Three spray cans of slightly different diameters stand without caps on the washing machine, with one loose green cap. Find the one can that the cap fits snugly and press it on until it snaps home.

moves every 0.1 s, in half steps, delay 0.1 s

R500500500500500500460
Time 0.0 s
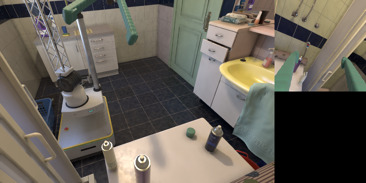C537 R470532375496533406409460490190e349483504

R515512497503498499460
R538530494505496499460
R558550492509494501460
R571564493512492500460
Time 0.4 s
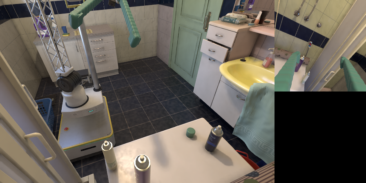C537 R475536374498535406409461487176e352483504

R577570491515490497460
R579576491518486497460
R577578491518486497460
R576580493521484496460
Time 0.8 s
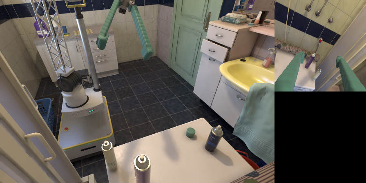C537 R491552372504545411410464477141e363483501

R575580495521484496460
R572580496521484496460
R574584497524482495460
R570584495524482495460
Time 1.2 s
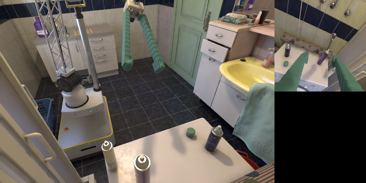C537 R509572371515559421412471461100e374484496

R569582494524482495466
R569584494524482495500
R568586495524482495500
R568586495523484497500
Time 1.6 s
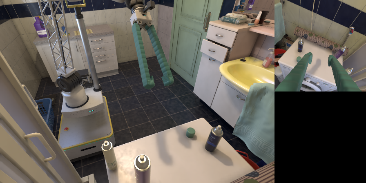C537 R524589370525571434417480448066e383486490

R566588494521484496500
R564588493521484496500
R561586491519486495500
R563590491518486497500
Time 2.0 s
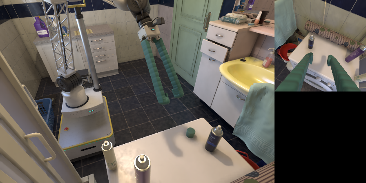C537 R538608369532579448423490438066e395490481

R561590491516488496500
R560590489516488496500
R554586487512490495500
R546578485506494497500
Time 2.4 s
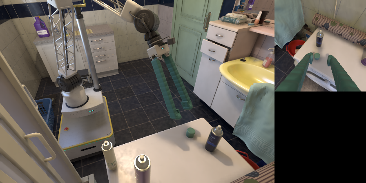C537 R549625366536584459427498432066e405494473

R536564486
R527550486
R515530490
R506512494
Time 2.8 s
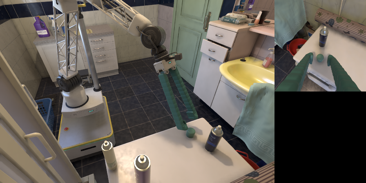C537 R556638363537584461428500430066e415499466

hold
hold
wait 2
R500502500
R508518491
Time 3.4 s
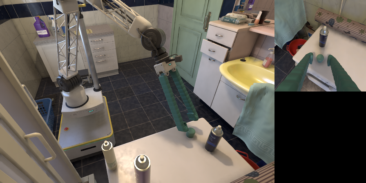C537 R557639363538584461428500430066e415499466

R516536481
R519546479
R518540481500500500466
R515532486
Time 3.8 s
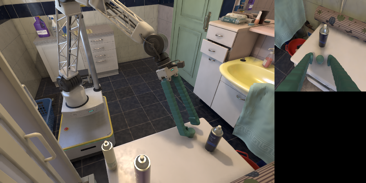C537 R560646360538584461428500430066e422503461

R510522490
R505508496
R501504498
hold
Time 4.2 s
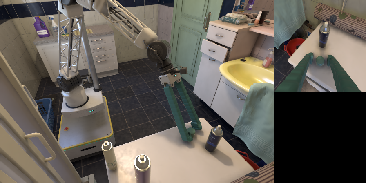C537 R562650358538584461428500430057e424504460

hold
hold
hold
hold
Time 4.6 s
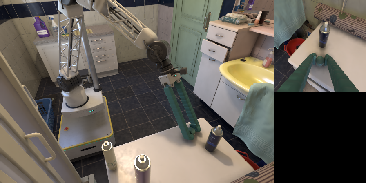C537 R562650358538584461428500430036e424504460

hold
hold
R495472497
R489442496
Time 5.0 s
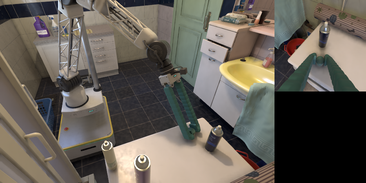C537 R561648357538584461428500430034e423504460

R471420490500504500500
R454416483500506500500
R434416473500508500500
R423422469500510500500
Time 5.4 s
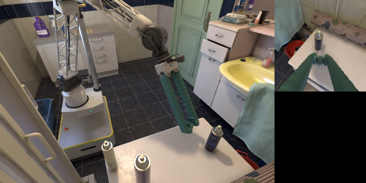C537 R554633355537584460426500432034e416500463

R415432467500512500500
R408438463499512502500
R405448461499512502500
R402454462499514502500
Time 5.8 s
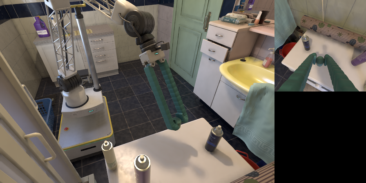C537 R536619348534584457422501438034e403495466

R402458462499514502500
R400462461500514504500
R399466460500514504500
R399468460499514502500
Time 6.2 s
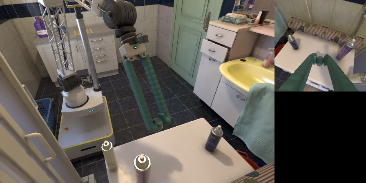C537 R515611339530584455416501445034e391491470

R396472460499514502500
R394476459498514503500
R395480458500512504500
R397480459500510504500
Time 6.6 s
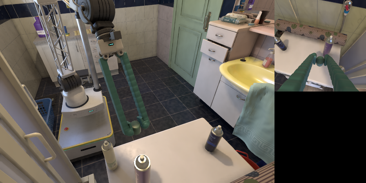C537 R490604330526584452411501454034e379488474

R404486463
R414490469498504503500
R430500473
R452508479
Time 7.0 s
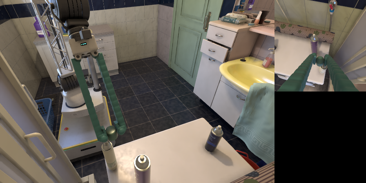C537 R474602323525584451410500456034e374487475

R475506488499502502500
hold
R499500502499502502500
hold
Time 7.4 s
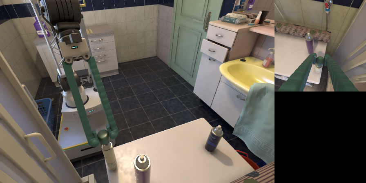C537 R469603321524584451410500456034e372486476

hold
R500514500
R502528501500500500490
R502534501500500500490
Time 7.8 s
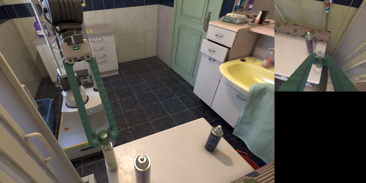C537 R469605321523584451410499457034e372486476

R500530500500500500490
R500526500
R500522500
R500516500
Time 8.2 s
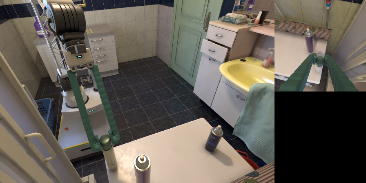C537 R469611321523584451410499457035e373487474

R500516500
R498514499
R499518497
R501522498
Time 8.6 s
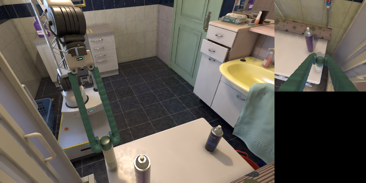C537 R469613321523584451410500457035e373487474

R501526498
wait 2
R499530497
R499534497
R499536497
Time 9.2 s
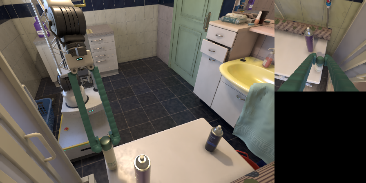C537 R469613321524584450410500457035e373487474

hold
hold
R501518498
R500502500
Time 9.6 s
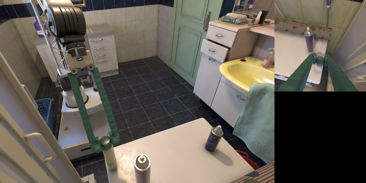C537 R469613321524584451410500457035e374487473

R500496500
R498492499
hold
R500496500
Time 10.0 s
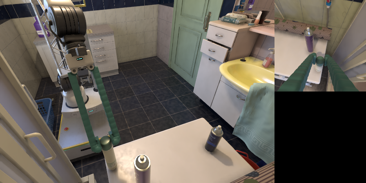C537 R469612321523584451410499457035e373487474

hold
hold
hold
R500504500
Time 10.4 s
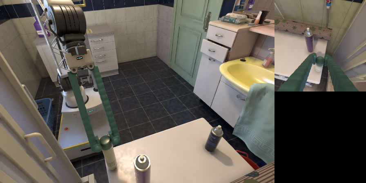C537 R469612321523584451410499457035e373487474

R500508500500500500516
hold
hold
hold
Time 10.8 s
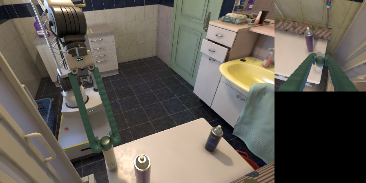C537 R469613321523584451410499457040e373487474

hold
hold
R499498502500500500514
R498478503
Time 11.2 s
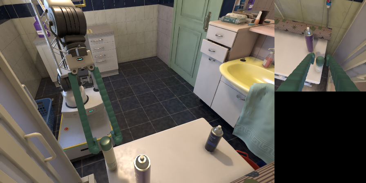C537 R469613321523584451410499457053e373487474

R496454507
R491436516
R488430525
R484432535
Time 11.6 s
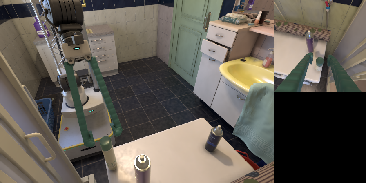C537 R467601325523584451410499457066e370486479

R482444538
R482458536
R486470529
R493486517
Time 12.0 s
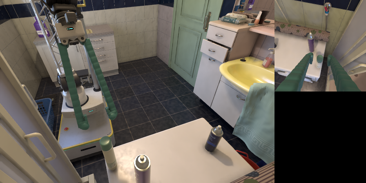C537 R464592331523584450410499457066e365484486

R497494505
hold
R500500500
hold
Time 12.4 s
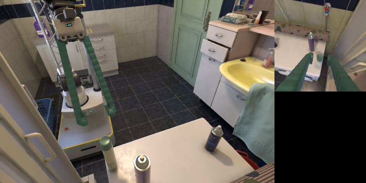C537 R464591333523584451410499457066e364484488

hold
hold
hold
hold
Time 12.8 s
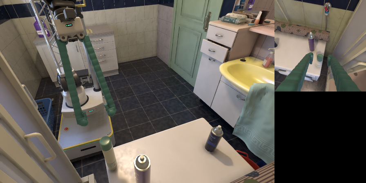C537 R464591333523584451410499457066e364484487

hold
hold
hold
hold
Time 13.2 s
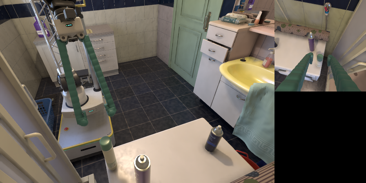C537 R464591333523584451410499457066e364484487

done
